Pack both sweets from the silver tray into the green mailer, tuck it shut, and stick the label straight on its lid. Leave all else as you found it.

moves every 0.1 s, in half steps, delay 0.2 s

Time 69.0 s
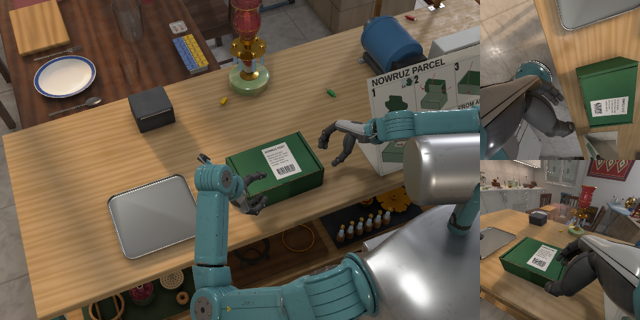C551 R545795489451585479461500592050t515515624i521579625m504579625e652762480 L500797465565536567509409540050t515486624i522420625m504420625e475790380

hold
hold
hold
hold
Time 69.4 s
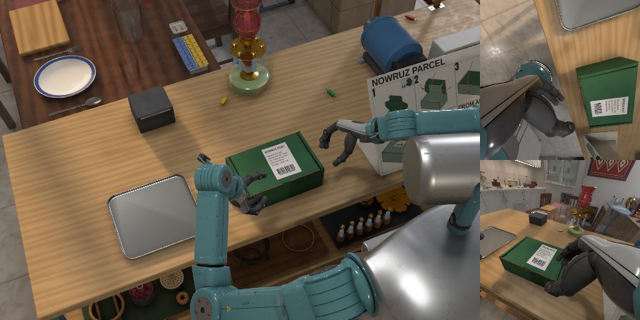C551 R546795489451585479460500592050t515514624i521580625m504579625e653761480 L500797465565536567509409540050t515486624i522420625m504420625e475790380

hold
hold
hold
hold
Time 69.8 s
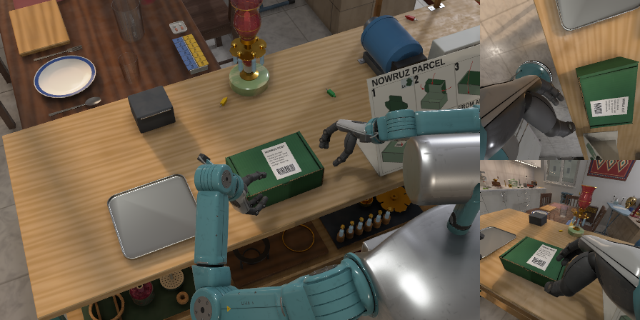C551 R546795489451585479460500592050t515514624i521580625m504579625e653761480 L500797465565536567509409540050t515486624i522420625m504420625e475790380

done
